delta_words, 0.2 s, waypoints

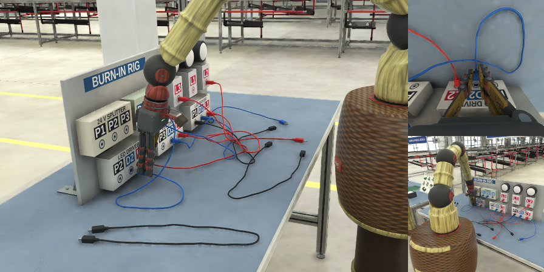R -174 505 1138, -20 98 8, -37 0 -93, 14. Camera 558, -1 35 94, 100 4 0

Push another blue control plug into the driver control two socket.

R left 1 close 14
